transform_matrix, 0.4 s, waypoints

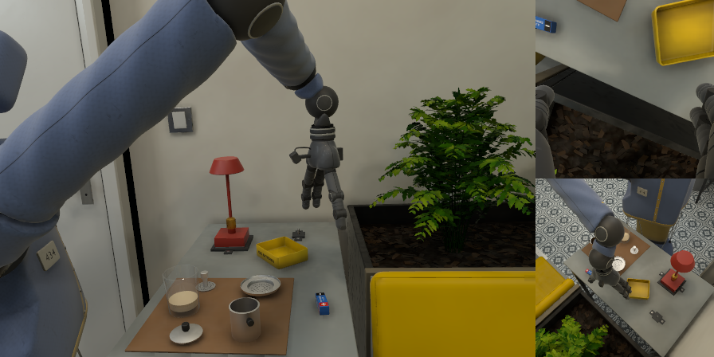R 767 -3 978, 0 0 -100, 0 100 0, 152, tips 0 -92 177, 15 90 178, -15 90 178. Base. Camera 388 -885 1279, 25 94 -22, 96 -27 -6
matrix: -1.000 0.000 -0.004 0.767 0.000 1.000 -0.001 -0.003 0.004 -0.001 -1.000 0.978; gripper: 0.152; thumb: 0.000 -0.092 0.177; index: 0.015 0.090 0.178; middle: -0.015 0.090 0.178
base: 0.000 0.000 0.000

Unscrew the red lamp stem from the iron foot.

matrix: -1.000 0.000 -0.002 0.767 0.000 1.000 0.001 -0.003 0.002 0.001 -1.000 0.978
base: 0.000 0.009 0.096
